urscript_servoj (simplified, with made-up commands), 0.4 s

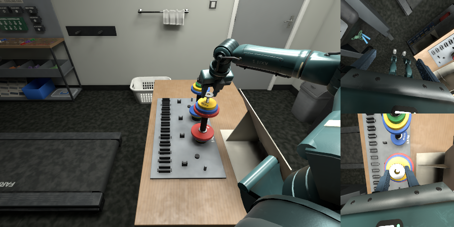R joints 106 81 -110 92 -100 70 39, 480 -528 287, 31 -15 -94, -43 -90 0, 40. L joints 125 23 -115 63 123 -97 34, 547 180 496, 0 0 -100, 0 -100 0, 110. Torso joints 498. Base. Head -36 39. Camera 99 -51 657, 63 -46 -63, -59 -81 0
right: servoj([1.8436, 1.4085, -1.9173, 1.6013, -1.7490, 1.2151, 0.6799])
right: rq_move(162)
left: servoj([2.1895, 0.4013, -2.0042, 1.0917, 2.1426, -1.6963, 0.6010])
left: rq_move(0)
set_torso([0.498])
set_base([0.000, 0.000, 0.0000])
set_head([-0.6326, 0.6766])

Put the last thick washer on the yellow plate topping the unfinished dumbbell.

right: servoj([1.8240, 1.4052, -1.9242, 1.5988, -1.7549, 1.1893, 0.6873])
right: rq_move(185)
set_base([0.000, 0.000, 0.0001])
